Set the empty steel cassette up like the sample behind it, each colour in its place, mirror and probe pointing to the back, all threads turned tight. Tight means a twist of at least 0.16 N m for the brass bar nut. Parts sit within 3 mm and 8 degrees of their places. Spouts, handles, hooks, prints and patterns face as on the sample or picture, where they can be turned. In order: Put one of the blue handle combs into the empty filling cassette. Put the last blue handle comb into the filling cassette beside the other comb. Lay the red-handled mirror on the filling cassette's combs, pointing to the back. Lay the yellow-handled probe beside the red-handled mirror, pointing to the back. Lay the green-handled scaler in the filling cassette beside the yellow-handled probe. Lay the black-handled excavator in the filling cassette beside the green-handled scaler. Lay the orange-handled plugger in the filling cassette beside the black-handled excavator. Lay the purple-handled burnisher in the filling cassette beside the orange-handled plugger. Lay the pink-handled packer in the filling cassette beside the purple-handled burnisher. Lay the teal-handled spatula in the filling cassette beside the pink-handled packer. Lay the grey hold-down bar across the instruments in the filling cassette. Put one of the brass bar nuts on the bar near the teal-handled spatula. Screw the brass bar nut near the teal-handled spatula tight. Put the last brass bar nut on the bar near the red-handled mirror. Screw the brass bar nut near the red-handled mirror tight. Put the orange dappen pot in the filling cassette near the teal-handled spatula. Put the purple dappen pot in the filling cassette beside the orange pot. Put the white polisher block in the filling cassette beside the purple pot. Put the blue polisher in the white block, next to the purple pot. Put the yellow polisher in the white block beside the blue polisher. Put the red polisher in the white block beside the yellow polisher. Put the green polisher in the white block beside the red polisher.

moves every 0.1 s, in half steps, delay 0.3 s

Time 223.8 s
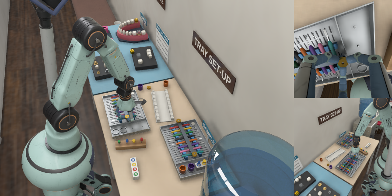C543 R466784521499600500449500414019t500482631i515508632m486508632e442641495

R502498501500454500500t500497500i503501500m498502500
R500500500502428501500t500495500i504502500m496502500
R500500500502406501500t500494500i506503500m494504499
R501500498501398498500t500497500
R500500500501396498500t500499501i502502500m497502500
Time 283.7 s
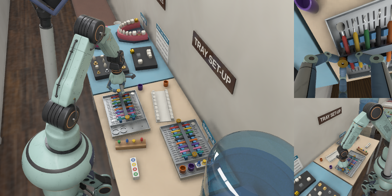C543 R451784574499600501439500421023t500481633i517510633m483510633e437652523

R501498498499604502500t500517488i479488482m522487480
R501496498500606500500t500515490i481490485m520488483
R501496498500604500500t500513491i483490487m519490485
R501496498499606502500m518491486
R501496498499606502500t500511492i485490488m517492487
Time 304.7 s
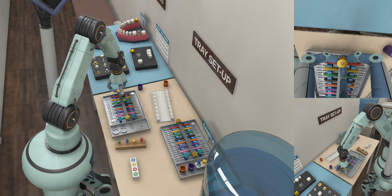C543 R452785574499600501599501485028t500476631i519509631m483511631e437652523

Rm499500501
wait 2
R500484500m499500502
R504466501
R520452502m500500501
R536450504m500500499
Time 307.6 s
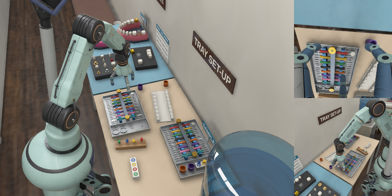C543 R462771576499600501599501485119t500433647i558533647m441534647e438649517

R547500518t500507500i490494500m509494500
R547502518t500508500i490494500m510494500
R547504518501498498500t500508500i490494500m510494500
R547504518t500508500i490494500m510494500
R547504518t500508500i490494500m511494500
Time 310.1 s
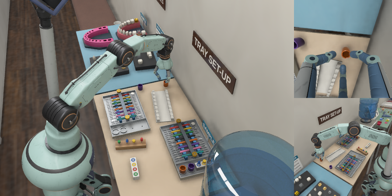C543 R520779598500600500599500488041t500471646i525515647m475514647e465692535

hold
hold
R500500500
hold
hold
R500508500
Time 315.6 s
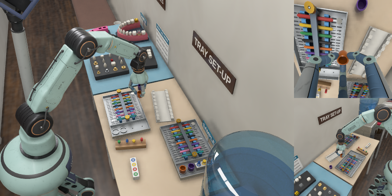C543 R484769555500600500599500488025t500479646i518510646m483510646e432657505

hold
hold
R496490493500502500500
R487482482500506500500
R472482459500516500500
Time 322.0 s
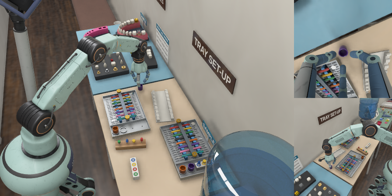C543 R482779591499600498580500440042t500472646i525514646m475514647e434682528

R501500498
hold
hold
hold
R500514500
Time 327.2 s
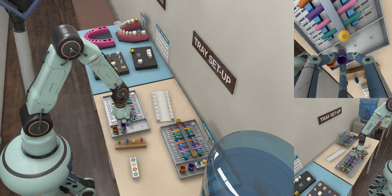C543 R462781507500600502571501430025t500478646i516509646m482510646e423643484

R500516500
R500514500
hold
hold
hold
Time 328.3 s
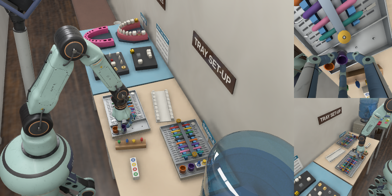C543 R462784507501600502571501430027t500476647i518510647m481511647e426645485

Ri503502500m498501500
hold
Rm499501500
Ri501501500
hold
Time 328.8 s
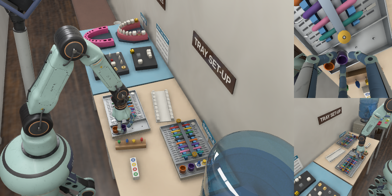C543 R462784507501600502571501430036t500474646i522513647m478513646e426645485

Rt500499500
hold
R500492500
R499478498
R503466482500502500500
R509458455
R516460430500504500500
R519470410500504500500
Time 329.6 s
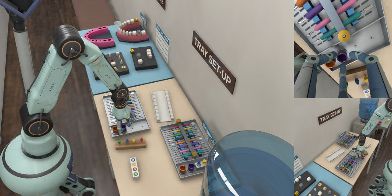C543 R462780506501600502571500430037t500473646i523513647m477513646e422642483

R522484402498504501500
R523494398498506501500
R525500399498506499500
R525504399498504499500
R523510396498504501500
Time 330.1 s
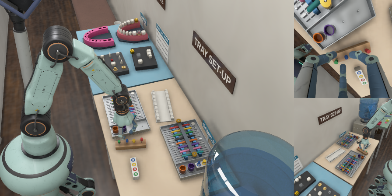C543 R467773482501600502568501427037t500473646i523513647m477513646e418639472

R523514398496506501500
R522520407
R518522422498504499500
R511524445
R506524473
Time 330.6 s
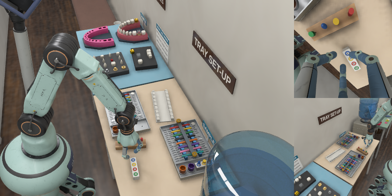C543 R474776455501600501565501424037t500473646i523513647m477513646e424642463

R502518492
hold
R500502500
hold
hold
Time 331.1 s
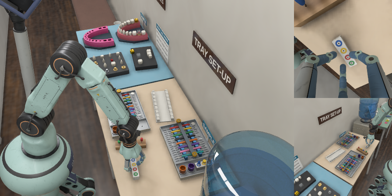C543 R475781448501600501564500423037t500473646i523513647m477513646e429645459

hold
R502508501t500491500i508504500m492505500
R502518499498500501500
R502524499
R501526498t500498500
R500522500i501501500
R500514500
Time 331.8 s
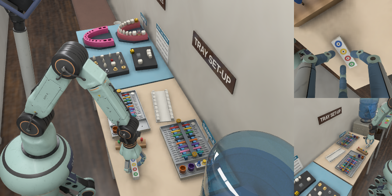C543 R476784447500600500564500423051t500466647i529516647m471517647e432647459

R500506500
hold
hold
hold
Rt500514500i492496500m509495501
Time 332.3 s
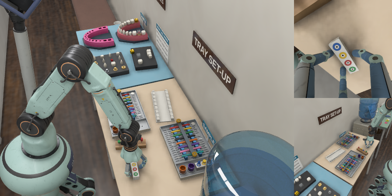C543 R476788447500600500564500423055t500465647i530518647m469518647e434649458

hold
Ri494496500m509494500
Rt500505500i497497500m507496499
Rt500507499i495495499
Rt500508498i493493498m505497499
Rt500509497i492491497m506497499
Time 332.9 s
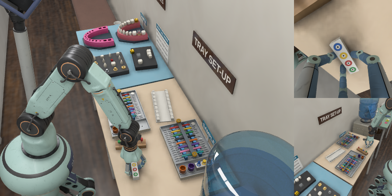C543 R476788447500600500564500423036t500476647i525515647m478513647e434649458

Rt500509496i490490495m507496498
Rt500509496i489488495m508497498
Rt500509495i488487494m508498497
hold
hold
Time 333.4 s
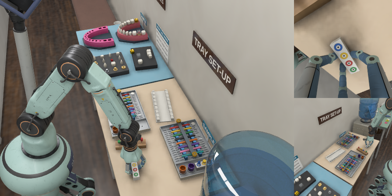C543 R476788447500600500564500423031t500479647i525515647m482509647e434649458

R500486500500498500500
R501468504500496500500
R500444515500490500500
R501430527500480500500
R502436538500472500500
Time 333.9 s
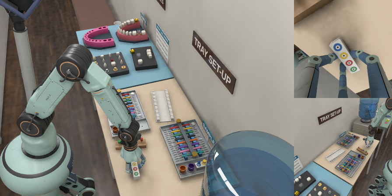C543 R476784448500600500565500424030t500479646i525514647m483509646e432647459

R502448544500466500500
R504462545500464500500
R504472545500466500500
R503478547502464501500
R501482546501464502500
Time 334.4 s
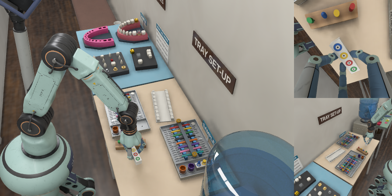C543 R476769458501600499582499443030t500479646i525514647m483509646e420639465

R504486545500466500500
R503490547500466500500
R503494547500464500500
R504496545500464500500
R504498545502466501500
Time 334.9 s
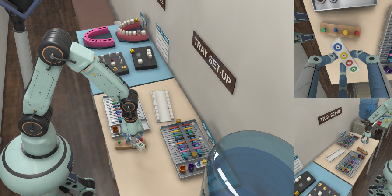C543 R477765470500600500596499474030t500479646i525514647m483509646e417638469

R501500546502466501500
R501502546500464500500
R504504545500464500500
R504506545500464500500
R504508545502466499500
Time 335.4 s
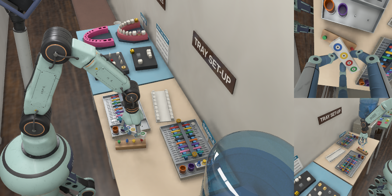C543 R478764483500600500600500507030t500479646i525514647m483509646e418639472

R501510546502466499500
R501514546500466500500
R503518547500464500500
R505522547500464500500
R504528545500464500500
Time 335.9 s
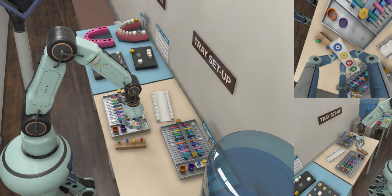C543 R478767495501600500592499539030t500479646i525514647m483509646e421641477

R502536544502466501500
R502546538502472499500
R502552530501476498500
R501544517500486500500
R500528508
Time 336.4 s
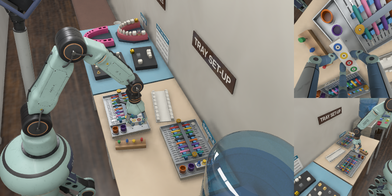C543 R479776507501600501575499566030t500479646i525514647m483509646e428646483

R499514502
R500504500
R500500500500498500500
R500498500
hold
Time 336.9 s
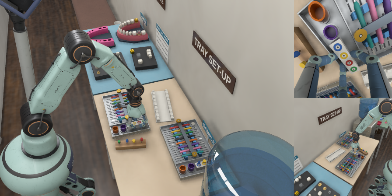C543 R479783509500600501570499571030t500479646i525514647m483509646e433650486

hold
hold
R492502498502502499500
R483506495504504499500
R481510495504504499500
R485512496
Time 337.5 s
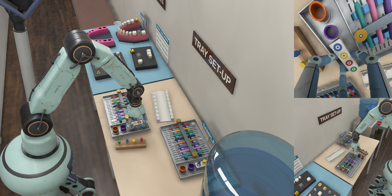C543 R479783509501600501570499571030t500479646i525514647m483509646e432650486

R487514496502502501500t500499501i498497499m498501500
R490514499t500496503i497494498m497502500
Rt500494504i496489497m497503500
Rt500492504i494485496
Ri493483495m500502500
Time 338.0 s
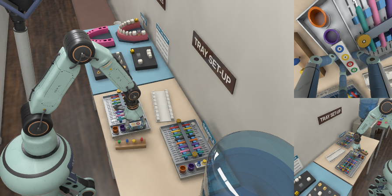C543 R476786509502600504572496569031t500481646i525518647m481510647e432649485

R496504499t500497500i492483495m503501500
hold
hold
hold
hold
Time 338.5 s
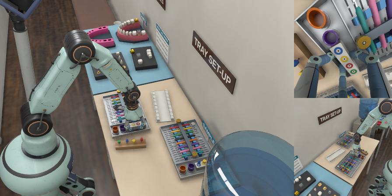C543 R476786509502600504572496569034t500474649i524512646m480510647e433650486

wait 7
R490496497498498499500
R487488496496498499500
R482486497495496496500
R480488498493496494500
R482500497
R487510496
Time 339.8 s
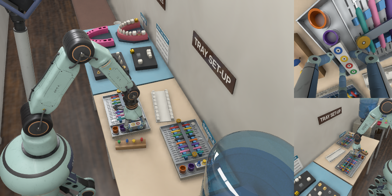C543 R476784509504600503572495570035t500473649i524511647m479511647e430648485

R491510495
R493506496
hold
hold
hold
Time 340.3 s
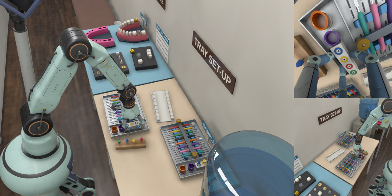C543 R474784509506600501571495571036t500473649i524511646m478511647e429647486

hold
hold
hold
hold
hold
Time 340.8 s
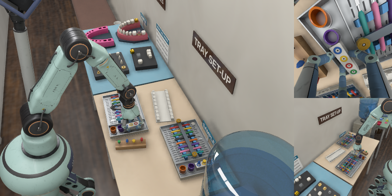C543 R473785508506600501571495571036t500472649i525509646m479510647e430648486

hold
R498500499498500501500
R503502503495502503500
R509504505493506504500
R512506503491508504500
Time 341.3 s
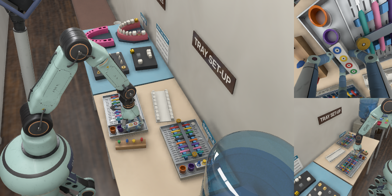C543 R473785508506600501571495571036t500472649i526508646m480510647e430648486

R512508503491506502500t500515495i494512501m503501500
R506510502t500522491m504502499
R504510501t500526488i494512500m505502499
R501506502t500521489i491508497m506501498
R505506504500502500500t500515492i488504496m505499498
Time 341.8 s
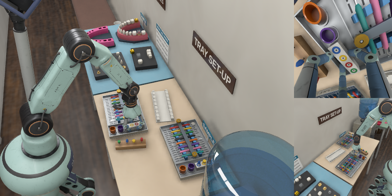C543 R475786509503600493574502567034t500477647i526513648m480511647e433651489

Rt500507497i492501498m504497499
hold
R507504506
hold
hold
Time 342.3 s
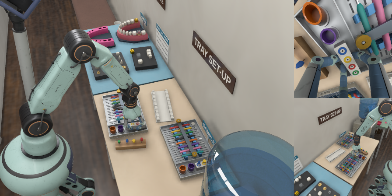C543 R475787508502600494574503567028t500486644i525519647m483511647e433651489

R507492504
R507478504501500498500
R504468499509498498500t500489504m499500500
R504466495517494499500t500479507m497501500
R502490492523492500500t500473507m496503500
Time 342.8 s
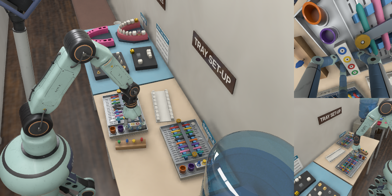C543 R475785509503600494574502567027t500488643i526520648m483510647e431650488

R502516494523492500500t500490503m499503499
R504526495515496500500t500506498i496500499m503503498
R502522499t500513497m507502498
R500514500502500501500
R502504501
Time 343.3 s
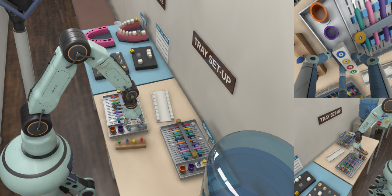C543 R476783508503599510570491571042t500466650i521520647m479510646e431648483

hold
hold
hold
R498502499495500496500
R496504501491500495500
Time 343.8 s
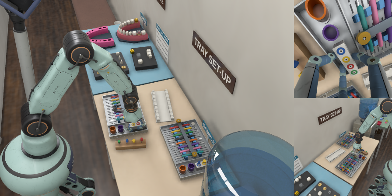C543 R476786508502599512570490571034t500477647i522521647m481510646e432649483

R495504503488500497500
R496506501490500497500
R498508499
R498510499498500499500
hold
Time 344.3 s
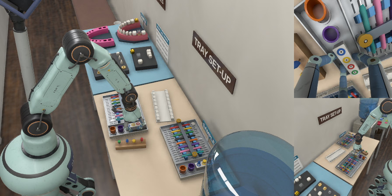C543 R475787508505600505570493571035t500477647i522522647m481512646e432649485

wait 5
R498502499
R498502499500502500500
R496504499
R497504497499502502500
R497504497499502502500
